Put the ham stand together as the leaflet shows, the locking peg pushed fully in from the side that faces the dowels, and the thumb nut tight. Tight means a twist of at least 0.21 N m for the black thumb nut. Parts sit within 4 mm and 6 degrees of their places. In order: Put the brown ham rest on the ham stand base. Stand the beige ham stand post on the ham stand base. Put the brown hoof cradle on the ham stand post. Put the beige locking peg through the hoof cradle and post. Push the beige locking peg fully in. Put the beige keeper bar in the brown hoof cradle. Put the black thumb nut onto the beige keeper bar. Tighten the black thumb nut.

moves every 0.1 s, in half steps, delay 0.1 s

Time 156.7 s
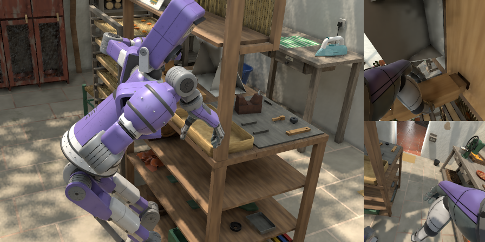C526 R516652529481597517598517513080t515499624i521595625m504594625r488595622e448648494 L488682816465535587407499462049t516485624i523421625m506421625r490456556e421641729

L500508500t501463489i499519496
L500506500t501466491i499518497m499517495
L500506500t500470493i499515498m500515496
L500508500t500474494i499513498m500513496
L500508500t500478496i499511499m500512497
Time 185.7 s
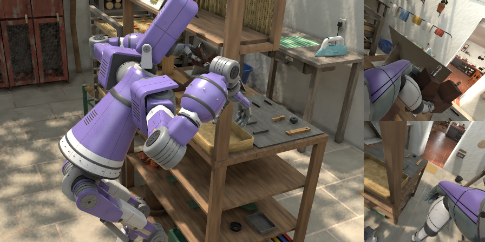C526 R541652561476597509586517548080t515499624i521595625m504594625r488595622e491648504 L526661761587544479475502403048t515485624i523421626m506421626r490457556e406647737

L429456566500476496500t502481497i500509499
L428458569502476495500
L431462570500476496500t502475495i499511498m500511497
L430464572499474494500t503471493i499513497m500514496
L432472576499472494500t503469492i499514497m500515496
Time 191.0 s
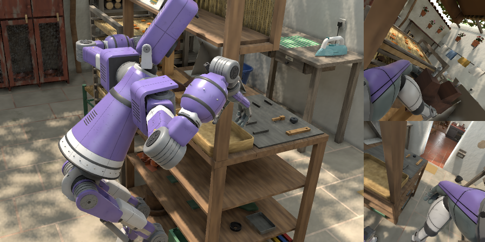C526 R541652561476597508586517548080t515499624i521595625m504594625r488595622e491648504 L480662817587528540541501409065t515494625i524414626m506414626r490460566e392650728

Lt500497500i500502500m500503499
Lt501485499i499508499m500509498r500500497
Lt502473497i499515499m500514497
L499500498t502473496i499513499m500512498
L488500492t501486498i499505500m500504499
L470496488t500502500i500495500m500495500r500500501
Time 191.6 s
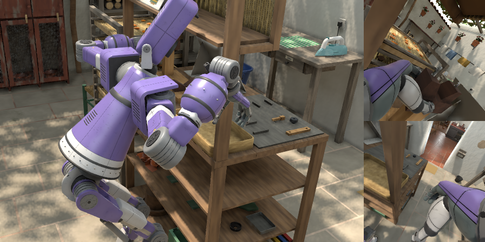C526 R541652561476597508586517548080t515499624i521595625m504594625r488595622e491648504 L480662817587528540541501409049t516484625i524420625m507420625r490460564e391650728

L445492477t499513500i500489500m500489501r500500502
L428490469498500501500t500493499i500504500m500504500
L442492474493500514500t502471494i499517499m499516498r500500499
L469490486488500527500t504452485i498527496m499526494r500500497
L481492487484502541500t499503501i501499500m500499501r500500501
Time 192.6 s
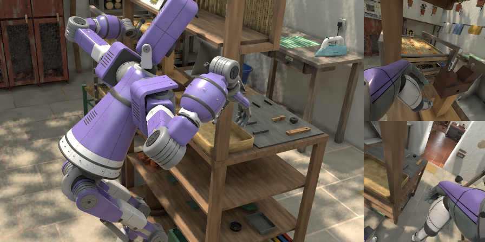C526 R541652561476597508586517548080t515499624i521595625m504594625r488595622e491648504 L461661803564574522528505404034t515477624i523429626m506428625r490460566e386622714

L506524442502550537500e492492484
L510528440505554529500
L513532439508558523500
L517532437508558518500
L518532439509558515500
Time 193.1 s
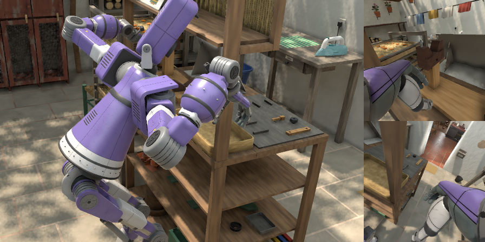C526 R541652561476597508586517548080t515499624i521595625m504594625r488595622e491648504 L463669786545589500478511403034t515478624i523429625m506429625r490460566e383620710

L518532443510554511500
L516528453508546507500
L512524464507536506500
L506514480504520505500
hold
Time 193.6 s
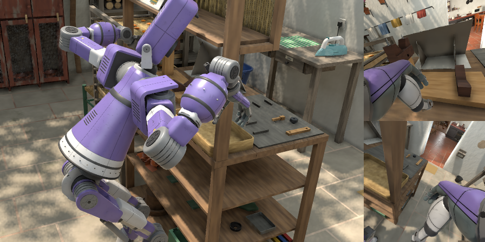C526 R541652561476597509586517548080t515499624i521595625m504594625r488595622e491648504 L467676773535593491440515421034t515478624i523429625m506429625r490460566e379631709

hold
hold
B500500499
B500500494
B501500486
B501501475
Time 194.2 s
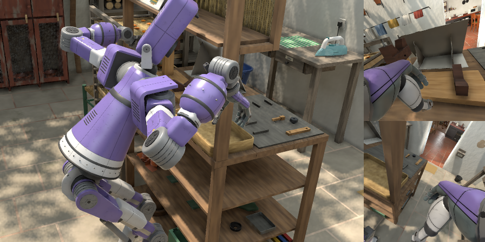C526 R540652560476597509586517547080t515499624i521595625m504594625r488595622e490648504 L469676772534593490439514422034t515478624i523429625m506429625r490460566e379632710

B501501465
B502501455
B503501447
B503501439
B503501433
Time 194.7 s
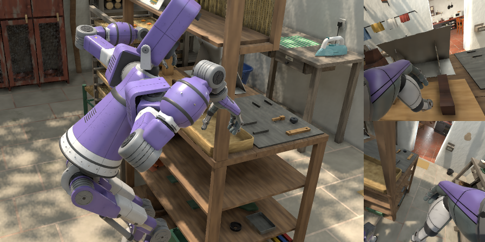C526 R531652546478597513593517533080t515499624i521595625m504594625r488595622e474648500 L494676768532593485427514433034t515478624i523429625m506429625r490460566e394632719

B503501428
B503502424
B503502421
B503502419
B504501421
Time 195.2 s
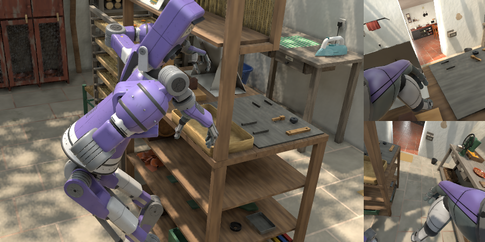C526 R509652527482597518598517505080t515499624i521595625m504594625r488595622e442648498 L535676750527593476411514456034t515478624i523429625m506429625r490460566e425632731

B504501420
B503501424
B503502429
B503502435
B502501443
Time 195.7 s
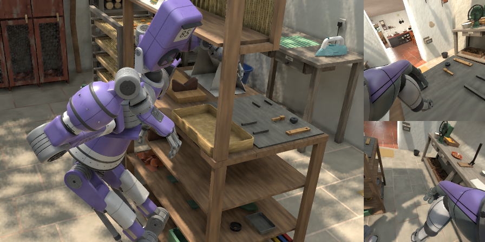C526 R483652515488597523596517478080t515499624i521595625m504594625r488595622e410648506 L571676721519593470402514483034t515478624i523429625m506429625r490460566e461632734

B502501450
B502501458
B502501467
B501500479
B500500490
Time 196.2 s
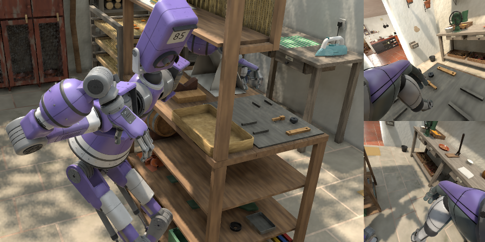C526 R467652511492597524591517463080t515499624i521595625m504594625r488595622e392648515 L587676701514593467401514499034t515478624i523429625m506429625r490460566e482632731

hold
hold
hold
hold
hold
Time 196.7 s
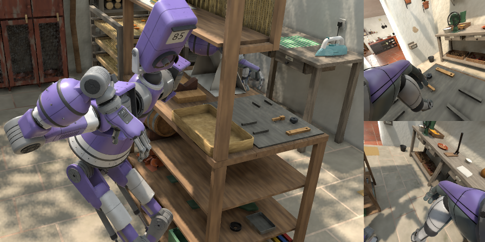C526 R466652511492597524591517462080t515499624i521595625m504594625r488595622e390648516 L587676699514593467401514500034t515478624i523429625m506429625r490460566e484632730

L503502501500502500500
L522508499506514499500
L544516495512528501500
L565524492518542501500
L575528491522550499500
L577532491522554496500
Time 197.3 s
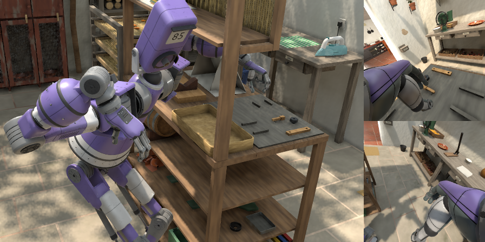C526 R466652511492597524591517462080t515499624i521595625m504594625r488595622e390648516 L596680699507596472403513520034t515478624i523429625m506429625r490460566e496637731

L579536490522556494500
L577540491523558494500
L575542490525558493500
L565542492523554492500
L554544493520550491500
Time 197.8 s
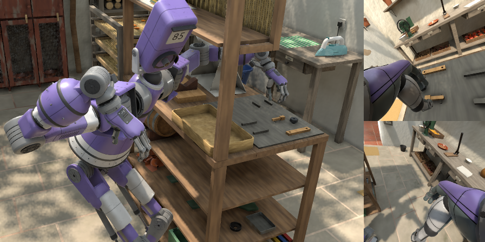C526 R466652511492597524591517462080t515499624i521595625m504594625r488595622e390648516 L616690697501600491428507568034t515478624i523429625m506429625r490460566e527648724

L540542495518544492500
L525536497515534493500
L513520499508518494500
hold
L498500501500500500500
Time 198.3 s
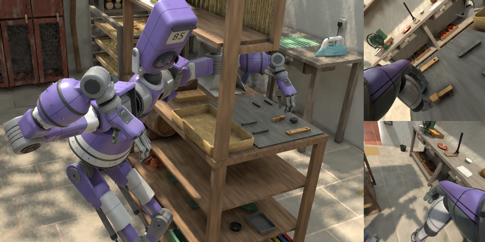C526 R466652511492597524591517462080t515499624i521595625m504594625r488595622e390648516 L626699696506600503456501590034t515478624i523429625m506429625r490460566e542654713

hold
hold
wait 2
L501500502
L502500504
hold
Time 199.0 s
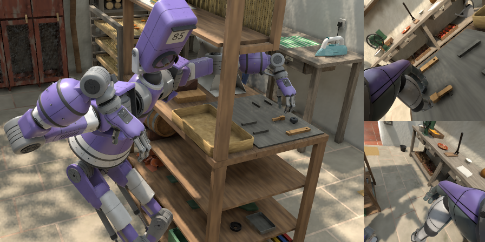C526 R466652511492597524591517462080t515499624i521595625m504594625r488595622e390648516 L626699696506600503456500590034t515478624i523429625m506429625r490460566e542654713

hold
hold
L498518501502500499500t500499500
L497538499t501488498i500506499m500505499r500500499
L499544498t500498500i500502500m500502500r499500500
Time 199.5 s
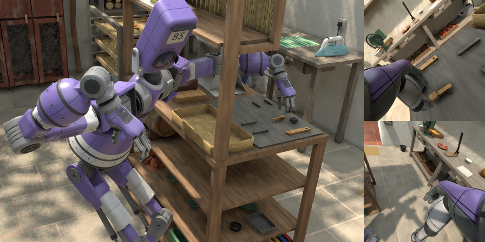C526 R466652511492597524591517462080t515499624i521595625m504594625r488595622e390648516 L626702697507600503456500590033t515477624i523429625m506429625r490460566e542654713

L500536500t500491498i500505499m500505499r500500499
L500528500t502478492i499512497m500512496r500500498
L500520500t500497500i500501500m500501500r501500500
L500514500t501490497i499505499m500505499r500500499
L500512500501500502500t503475489i498513496m499512495r500500498
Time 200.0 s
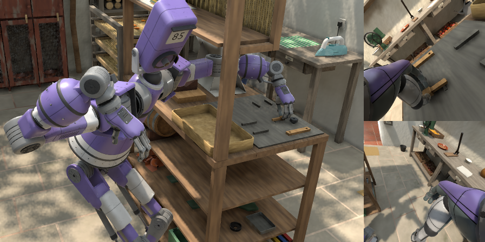C526 R465652511492597524591517462080t515499624i521595625m504594625r488595622e390648516 L625709697507600503456500590016t516466622i523436624m506435624r490460565e542656713

Lt505464480i498520492m499519491r500500497
Lr500500497
Lt505464480i497521492m500519491r500500497
Lr500500497
hold
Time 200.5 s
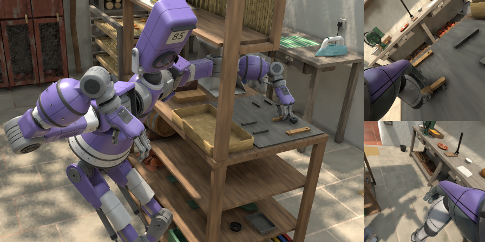C526 R466652511492597524591517462080t515499624i521595625m504594625r488595622e390648516 L625710696506600503456500590012t516463622i523437624m507437624r490460560e542657713

L500496500r500499497
L501486502
L501468502
L500458500r500499499
L500468500
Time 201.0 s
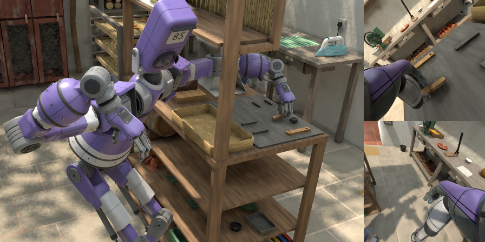C526 R466652511492597524591517462080t515499624i521595625m504594625r488595622e390648516 L626705697506600503456500590012t516464622i522437625m507437624r490459557e542656713

hold
Lt504464480r500499499
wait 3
L499500498
hold
hold
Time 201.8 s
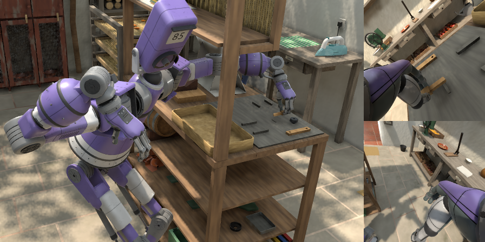C526 R466652511492597524591517462080t515499624i521595625m504594625r488595622e390648516 L625703696506600503456500590012t516464622i522437625m507437624r490457556e542655713

L502500499
hold
hold
L498492496510512498500
L495482494522522494500
L493474490529530491500
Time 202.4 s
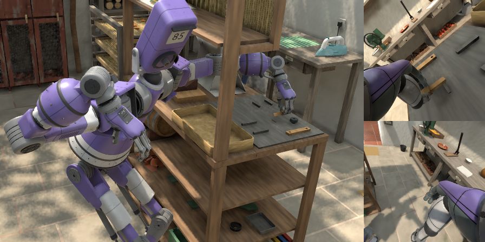C526 R466652511492597524591517462080t515499624i521595625m504594625r488595622e390648516 L626702696507600506459497591012t516464622i522437625m507437624r490457556e543655713

L492472488533534489500
L492470488535538486500
L491470491534538484500
L489470492534538482500
L488472492532536483500
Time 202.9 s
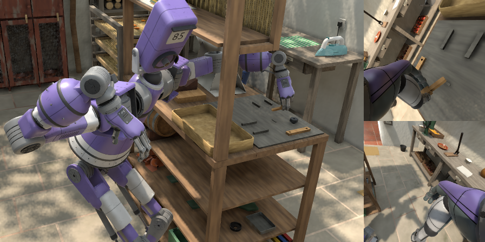C526 R466652511492597524591517462080t515499624i521595625m504594625r488595622e390648516 L624694694525592531487472595012t516464622i522437625m507437624r490457556e542652714

L488472492531538481500
L488472492531538481500
L486470493532536479500
L485470496532536479500
L484470494532538479500
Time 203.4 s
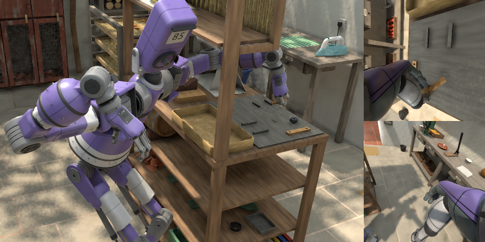C526 R466652511492597524591517462080t515499624i521595625m504594625r488595622e390648516 L622686693553573543511444582012t516464622i522437625m507437624r490457556e536650718

L484470494529536478500
L484468494530536475500
L483468492530536475500
L485470492528534474500
L486470493525532473500e461498520
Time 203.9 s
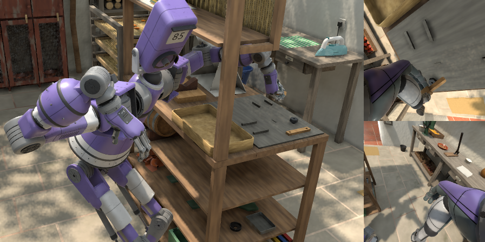C526 R466652511492597524591517462080t515499624i521595625m504594625r488595622e390648516 L619676691581546537520420557012t516464622i522437625m507437624r490457556e528648723

L486474493522528476500e463502520
L490478493518522481500
L496488497509512487500
hold
L500500500
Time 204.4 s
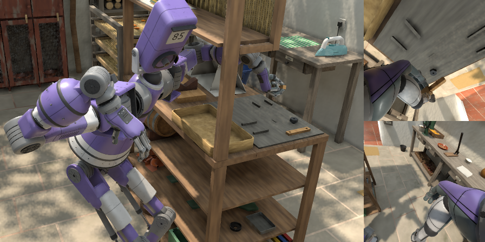C526 R466652511492597524591517462080t515499624i521595625m504594625r488595622e390648516 L616669689594523524513408537012t516464622i522437625m507437624r490457556e519647727

hold
Lt503465480i499521491m498519490
B495501504
B485503510
Li498519492m497520490 B474505517
B464507523
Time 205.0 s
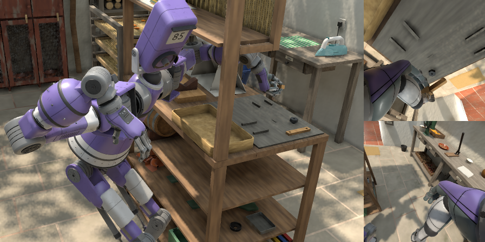C526 R466652512491597525591518463080t515499624i521595625m504594625r488595622e389648516 L614670692594523525513408537012t516464622i524438624m508437624r490457556e516647730

L495498503500502500500 B456509528
Li496517493m500519491 B448510533
B442510537
Lt507466482i495517494 B438511540
Lt506473488i495514496m503516494 B435511543
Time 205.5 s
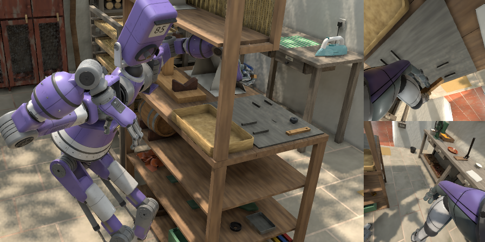C526 R456652529489597523595518473080t515499624i521595625m504594625r488595622e380648525 L584670724591523535509408538010t513463622i526438624m502437624r490457556e482647751

Lt506475490i496513496m503514495 B433511544
Li496515495m503515494 B434511543
Li496516494 B436511541
Lt504477490i496514495m501514494 B441511538
Lt504479491m500513494 B448510534
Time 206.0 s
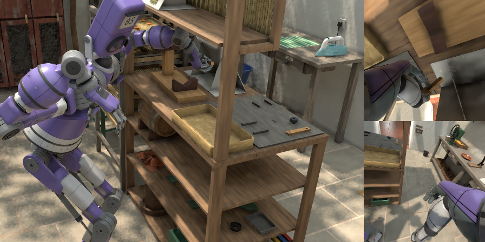C526 R440652551485597521598517489080t515499624i521595625m504594625r488595622e366648534 L535669764584523549502408539011t514463623i526437625m505437625r490457556e430647774

Li497513496m500512495 B456508529
Lt505480492 B463507525
B472505519
Li496513495 B483503511
B493502504
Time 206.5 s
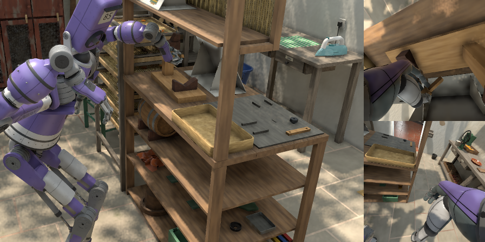C526 R428652564483597519599517499080t515499624i521595625m504594625r488595622e357648539 L500669785579523557498408539011t515464623i526437625m505438625r490457556e395647784

hold
hold
hold
hold
L497496508509508500500
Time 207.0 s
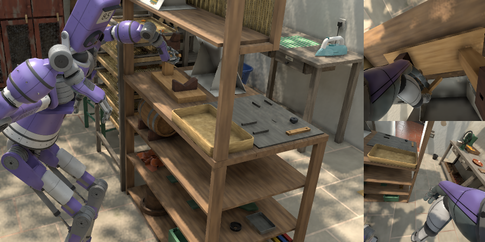C526 R428652564483597519598517500080t515499624i521595625m504594625r488595622e356648540 L498669787578523558498408539011t515464623i525437625m505439625r490457556e393647785

L494494516521516501500
L489492523529520500500
L488490526534524497500
L487492528536526497500
L488494527531526496500t504478491i497515495m501510495
